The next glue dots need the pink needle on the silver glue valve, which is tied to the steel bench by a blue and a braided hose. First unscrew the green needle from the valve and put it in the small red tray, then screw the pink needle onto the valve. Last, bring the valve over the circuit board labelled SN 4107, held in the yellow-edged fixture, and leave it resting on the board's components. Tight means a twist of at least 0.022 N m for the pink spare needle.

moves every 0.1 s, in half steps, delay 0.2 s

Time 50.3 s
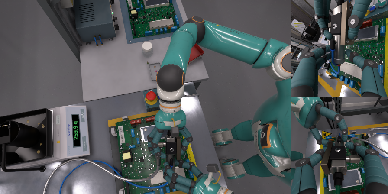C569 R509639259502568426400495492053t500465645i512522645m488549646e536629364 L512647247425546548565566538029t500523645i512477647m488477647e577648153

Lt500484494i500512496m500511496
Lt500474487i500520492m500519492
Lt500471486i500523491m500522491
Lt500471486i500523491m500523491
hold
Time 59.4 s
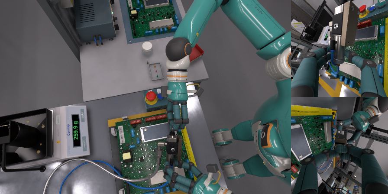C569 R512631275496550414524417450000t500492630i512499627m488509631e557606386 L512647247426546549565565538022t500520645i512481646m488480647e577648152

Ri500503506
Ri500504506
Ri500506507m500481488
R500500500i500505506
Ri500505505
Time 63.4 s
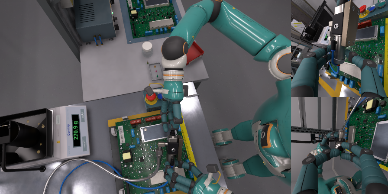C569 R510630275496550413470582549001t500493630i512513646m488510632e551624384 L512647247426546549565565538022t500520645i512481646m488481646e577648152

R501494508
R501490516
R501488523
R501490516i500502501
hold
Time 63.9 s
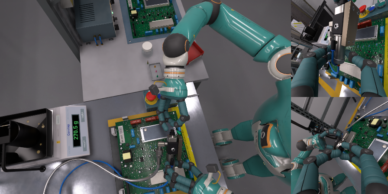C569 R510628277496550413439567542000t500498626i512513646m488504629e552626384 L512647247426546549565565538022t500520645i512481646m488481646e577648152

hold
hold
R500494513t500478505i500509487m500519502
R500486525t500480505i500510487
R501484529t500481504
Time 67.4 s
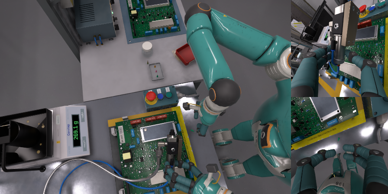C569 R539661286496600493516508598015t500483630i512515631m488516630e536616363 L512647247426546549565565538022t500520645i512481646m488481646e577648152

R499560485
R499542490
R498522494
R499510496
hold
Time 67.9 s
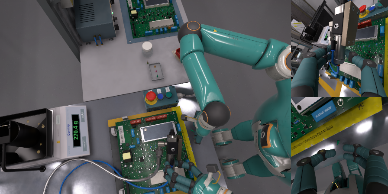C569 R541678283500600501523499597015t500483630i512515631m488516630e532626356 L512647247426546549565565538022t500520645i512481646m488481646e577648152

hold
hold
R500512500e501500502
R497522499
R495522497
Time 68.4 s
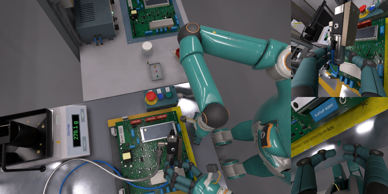C569 R541680282500600501523499597015t500483630i512515631m488516630e532627355 L512647247426546549565565538022t500520645i512481646m488481646e577648152

R499520496
R499516498
R500510500
R500506500
hold
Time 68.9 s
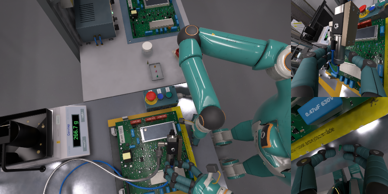C569 R540685282500600501523499597015t500483630i512515631m488516630e532629355 L512647247426546549565565538022t500520645i512481646m488481646e577648152

hold
Ri500501500
hold
hold
Rt500505500i500495500m500495500
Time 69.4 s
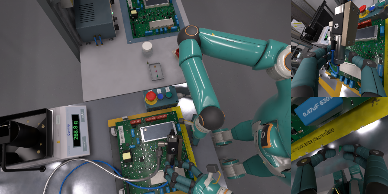C569 R540686282500600501523499597014t500484629i512515630m488516630e532629355 L512647247426546549565565538022t500520645i512481646m488481646e577648152

hold
hold
Rt500503500i500496500m500495500
Rt500503501i500496501
Ri500496501m500496501
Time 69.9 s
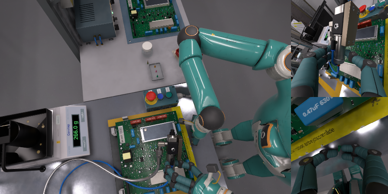C569 R540686282500600501523499597006t500488629i512511630m488511630e532629355 L512647247426546549565565538022t500520645i512481646m488481646e577648152

Rt500503500i500496500m500496500
Rt500504500i500496500m500496500
Rt500500499i500499500m500500499
Rt500502498i500498499m500499499
hold
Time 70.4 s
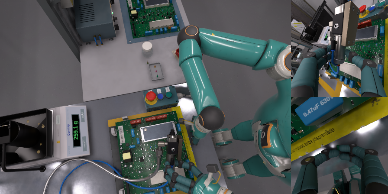C569 R540686282500600501523499597000t500491630i512507630m488507631e532629355 L512647247426546549565565538022t500520645i512481646m488481646e577648152

Rt500503498m500498499
hold
hold
hold
hold
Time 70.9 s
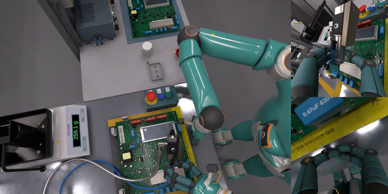C569 R540686282500600501523499597000t500491629i512506630m488506630e532629355 L512647247426546549565565538022t500520645i512481646m488481646e577648152

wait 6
R501496502
R501490502
R500484500m500499500
R502482499t500502499
R502482499
R500484500
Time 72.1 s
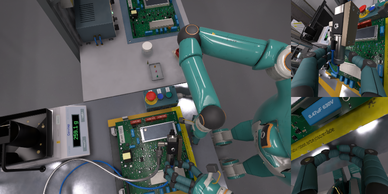C569 R540684282500600501523499597000t500491629i512506630m488506630e532628355 L512647247426546549565565538022t500520645i512481646m488481646e577648152

R500490500
hold
hold
hold
R500484519500504500500
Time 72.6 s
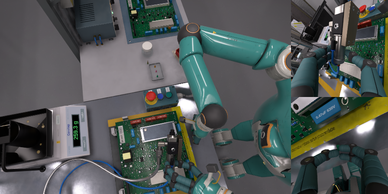C569 R540681282500600501523499597000t500491629i512506630m488506630e531627355 L512647247426546549565565538022t500520645i512481646m488481646e577648152

R499468540500508500500
R498456558500512500500
R497452568500516500500
R496458577499518498500
R495470580499518498500
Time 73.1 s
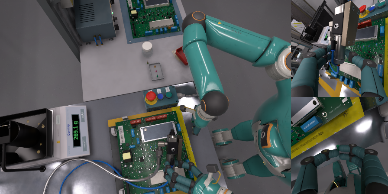C569 R539673291500600500530500596000t500491629i512506630m488506630e535622363 L512647247426546549565565538022t500520645i512481646m488481646e577648152

R492482583500520500500
R490492583500522500500e578460571
R489498586502522499500e585456566
R489500586502522499500
R489500586502522499500
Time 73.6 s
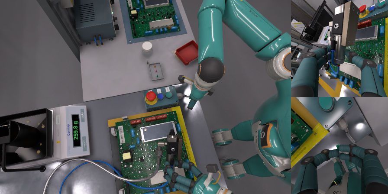C569 R537667314500600499547501588000t500491629i512506630m488506630e554611385 L512647247426546549565565538022t500520645i512481646m488481646e577648152

R491502587500522500500
R496504588500522500500
R499506587502522499500
R506508587502520499500
R511510585500518500500
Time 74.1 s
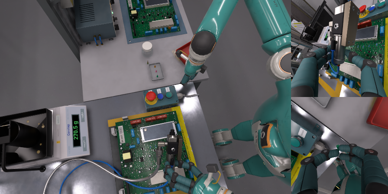C569 R535668339500600500565500576000t500491629i512506630m488506630e578600396 L512647247426546549565565538022t500520645i512481646m488481646e577648152

R515510583500516500500
R520512584500516500500e566470497
R522514583500516500500
R522514579500514500500
R520512567502512499500
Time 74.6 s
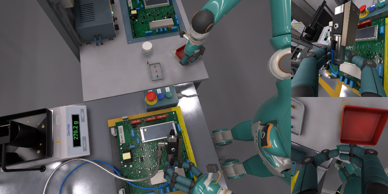C569 R539670360500600500576500566000t500491629i512506630m488506630e598589397 L512647247426546549565565538022t500520645i512481646m488481646e577648152

R515510550502508499500
R509506528500506500500
R504502513
R503500508
hold
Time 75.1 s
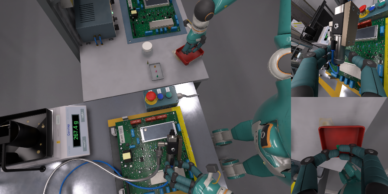C569 R543673376500600499582500557000t500491629i512506630m488506630e608584395 L512647247426546549565565538022t500520645i512481646m488481646e577648152

hold
R502500499
hold
hold
R501516502500504500500
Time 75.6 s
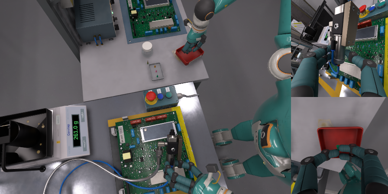C569 R543673377500600500582500558000t500491629i512506630m488506630e608584395 L512647247426546549565565538022t500520645i512481646m488481646e577648152

R502532506500510500500
R501536504
R501532502
R502528499
R502522499
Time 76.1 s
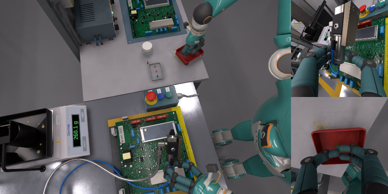C569 R543680378500600500584500554000t500491629i512506630m488506630e606585396 L512647247426546549565565538022t500520645i512481646m488481646e577648152

R500512500
hold
hold
hold
Rt500501499i500499500
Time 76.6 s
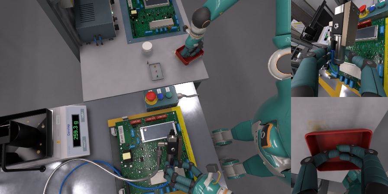C569 R543684378500600500584500554000t500491629i512506630m488506630e603586396 L512647247426546549565565538022t500520645i512481646m488481646e577648152

Rt500500501i500499500m500499500
Rt500498500i500502500m500502500
Rt500497500i500503500m500503500
Rt500496500i500505500m500505500
Rt500496500i500506500m500506500
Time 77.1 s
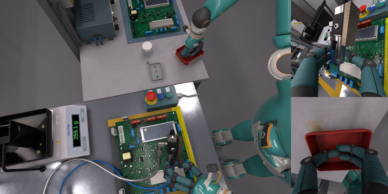C569 R543684378500600500584500554000t500490630i512507630m488507630e603586396 L512647247426546549565565538022t500520645i512481646m488481646e577648152

Rt500497500i500505500m500505500
hold
Rt500498500
Ri500503501m500502500
hold
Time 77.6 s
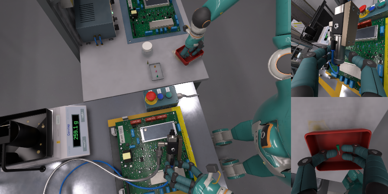C569 R543684378500600500584500554009t500486629i512512630m488513630e603586396 L512647247426546549565565538022t500520645i512481646m488481646e577648152

Rt500498501i500503501
Rm500502501
Ri500503501
R500488500t500498501 Lt500473487i500520492m500525487
R500464500e521498499
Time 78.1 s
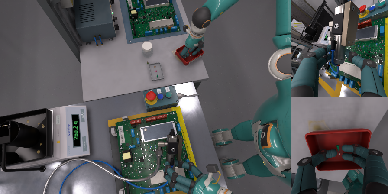C569 R543683378500600500584500554011t500486629i512513630m488514630e603586396 L512647247426546549565565538022t500520645i512481646m488481646e577648152

R500446500i500501500m500500501
R501440502t500501500i500499500m500499500
R501456502
R500480500
hold
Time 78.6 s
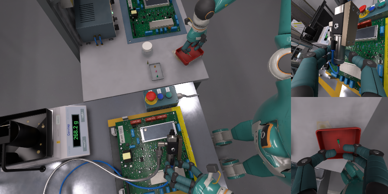C569 R544672378500600500584500554013t500484630i512515631m488515631e609584395 L512647247426546549565565538022t500520645i512481646m488481646e577648152

Ri500499500
hold
Rt500498502i500502502m500502502
Rt500485511i500514511m500514511
Rt500466518i500536518m500536518
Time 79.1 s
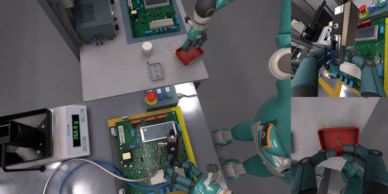C569 R543671378500600499584500554012t500485630i512514631m488514631e610584395 L512647247426546549565565538022t500520645i512481646m488481646e577648152

Rt500451514i500549514m500549514
Rt500457506i500545505m500545505
Rt500474499i500527498m500527498
Rt500486497i500513497m500513497
hold
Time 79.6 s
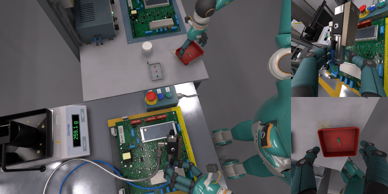C569 R543671378500600499584500554115t500434648i512566649m488566649e610584395 L512647247426546549565565538022t500520645i512481646m488481646e577648152

hold
Rt500503499i500495500m500496500
Rt500514504i500481505m500481505
Rt500528507i500478505m500478505
Rt500528506i500478504m500478504
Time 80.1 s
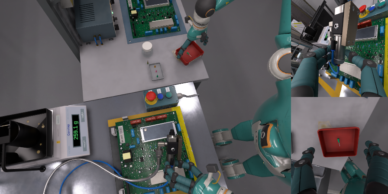C569 R543671378500600499584500554126t500426646i512573647m488573647e610584395 L512647247426546549565565538022t500520645i512481646m488481646e577648152

Rt500528504i500478502m500478502
Rt500519501i500478501m500478501
Rt500514499i500478499m500478499
Rt500509498i500479497m500480497
Rt500510497i500485497m500485497
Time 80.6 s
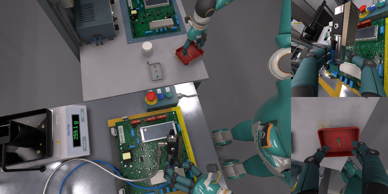C569 R543671378500600499584500554055t500464653i512537652m488537652e610584395 L512647247426546549565565538022t500520645i512481646m488481646e577648152

Rt500511495i500489496m500488496
Rt500511495i500493497m500492497
Rt500509496
R495498497i500498499
R474498485500496500500
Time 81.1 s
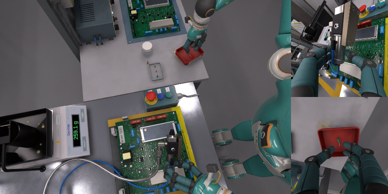C569 R543671378500600499584500554018t500481647i512516647m488516648e610584395 L512647247426546549565565538022t500520645i512481646m488481646e577648152

R451500472500492500500
R429500458500488500500t500500499
R416500452502488499500
R413500449503488501500
R413498447501486502500
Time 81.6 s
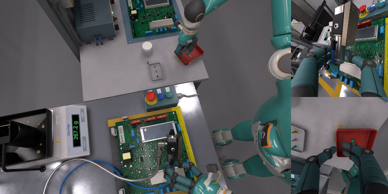C569 R533670372500600499581500558014t500484646i512515647m488515647e599588397 L512647247426546549565565538022t500520645i512481646m488481646e577648152

R413496449500486500500
R416498450501486502500
R429500458501488502500
R447500469501492502500
R468498481501496502500
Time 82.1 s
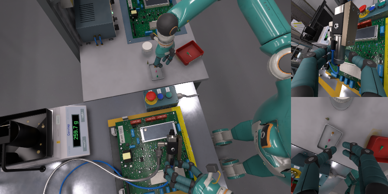C569 R510670358501600500573500568014t500484645i512515647m488515647e573604396 L512647247426546549565565538022t500520645i512481646m488481646e577648152

R486498490
R494498496500498500500
R497500499
hold
hold
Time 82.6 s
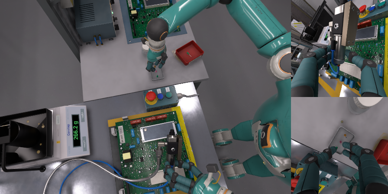C569 R501670353501600500570499571014t500484645i512515647m488515647e564610392 L512647247426546549565565538022t500520645i512481646m488481646e577648152

hold
hold
R508514499
R513528500499500503500
R511534501e507492502
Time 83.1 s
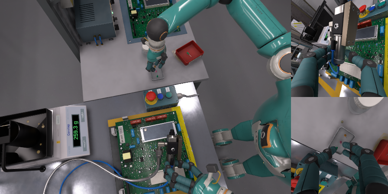C569 R501670353501600500570499571014t500484645i512515647m488515647e564610392 L512647247426546549565565538022t500520645i512481646m488481646e577648152

R504532501e503498501
R500522500
R502518499
R502510499
R502506499m500501500
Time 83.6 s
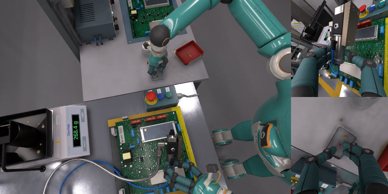C569 R503678353499600500570501571014t500484645i512515647m488515647e565610393 L512647247426546549565565538022t500520645i512481646m488481646e577648152

hold
hold
hold
hold
hold
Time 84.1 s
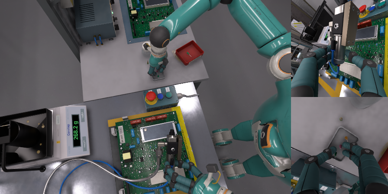C569 R503679353499600500570500571014t500484645i512515647m488514647e565610393 L512647247426546549565565538022t500520645i512481646m488481646e577648152

R503500501t500502499i500498499m500498499
Rt500509496i500492497m500493497
R504500501t500517493i500486495m500486495
R504500501t500522489i500482492m500483492
Rt500516492i500486494m500487494
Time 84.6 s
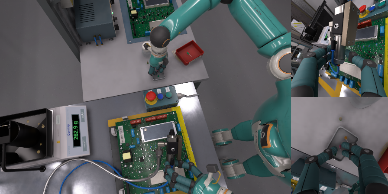C569 R503679353499600500570501571005t500489643i512511645m488511645e565610393 L512647247426546549565565538022t500520645i512481646m488481646e577648152

R503500501t500506498i500494498m500493498
Rt500488507i500509505m500507504
Rm500507504
Rt500490505
Ri500504501
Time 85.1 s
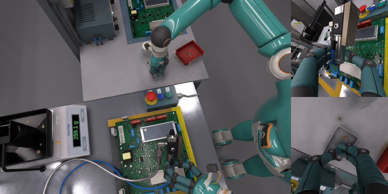C569 R504679353499600500570501571000t500495642i512505644m488506645e566610393 L512647247426546549565565538022t500520645i512481646m488481646e577648152

hold
hold
R500492500t500496500i500504500m500505500
R500482500
R500474500
R500472500
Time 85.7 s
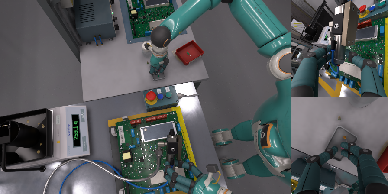C569 R504679353499600500570500571007t500487645i512511646m488511646e566610393 L512647247426546549565565538022t500520645i512481646m488481646e577648152

R500474500
R500478500
R501488502
R500494500
hold
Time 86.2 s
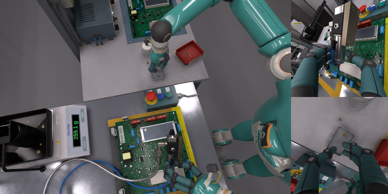C569 R504673353499600500570501571013t500484645i512514646m488515646e566608393 L512647247426546549565565538022t500520645i512481646m488481646e577648152

hold
hold
R500488500t500502500i500499500m500499500
R500478500500506500500t500507497i500495498m500495498
R501482502500540500500t500502500i500499500m500499500
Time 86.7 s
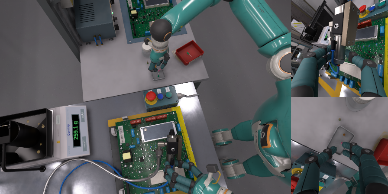C569 R504671353500600500570501571013t500484645i512514646m488515646e566608393 L512647247426546549565565538022t500520645i512481646m488481646e577648152

R500494500502574499500t500507497i500495498m500495498
R502500499502590499500t500498501i500500501m500500501
R502500499500594500500t500502500i500498500m500498500
R501500502500594500500t500497502i500502501m500501501
R500500500500594500500t500502500i500499500m500499500
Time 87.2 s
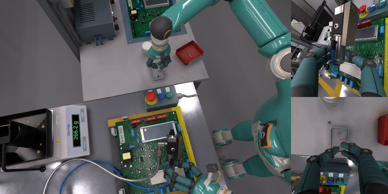C569 R504668353500600500595500532004t500490644i512511645m488511645e566608393 L512647247426546549565565538022t500520645i512481646m488481646e577648152

R500500500500594500500t500498501i500501501m500501501
R502500499500594500500
R502500499500594500500e499494498 Lt500472487m500525489
R500498500500594500500
R500498500500594500500
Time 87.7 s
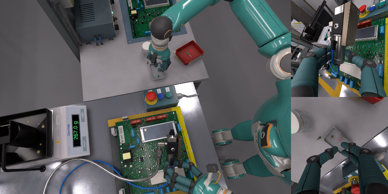C569 R504669353499600500579500439007t500488645i512512647m488512647e566608393 L512647247426546549565565538022t500520645i512481646m488481646e577648152

R500500500500594500500
R500500500500594500500
R500500500498588501500
R503500501494554506500
R506500504490518514500
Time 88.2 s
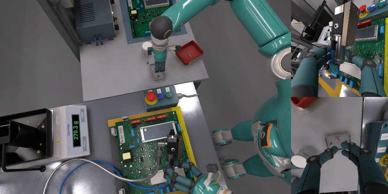C569 R504668353499600500511500401008t500487645i512512647m488513647e566607393 L512647247426546549565565538022t500520645i512481646m488481646e577648152

R506502506485502520500
R506502506483500525500
R506502506483500525500
R506500506481500525500
R506500506482500527500
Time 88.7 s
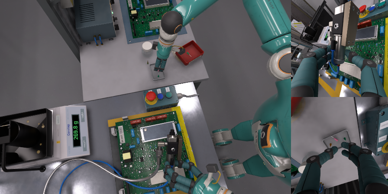C569 R504669355482598489488487402008t500487645i512512647m488513647e577602396 L512647247426546549565565538022t500520645i512481646m488481646e577648152

R507502508484500527500
R506502506485500520500
R503500503488500515500e530490503
R503500501493500511500
hold
